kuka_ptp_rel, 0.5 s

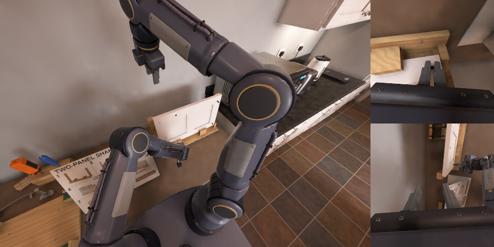R joints -41 18 -14 61 -25 92 -76, 490 -143 1362, 36 -5 -93, -93 -13 -35, 42. L joints -43 79 9 88 -97 60 119, 475 -131 861, 69 18 -70, 0 97 25, 7. Torso joints 585. Base. Head -29 49. Camera 41 -39 1596, 58 -32 -75, -48 -88 0

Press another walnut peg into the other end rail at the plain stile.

L: PTP_REL {A1 0.75, A2 0.25, A3 -0.42, A4 -1.60, A5 0.06, A6 -0.76, A7 -1.60}
L: GRIP(0.0)
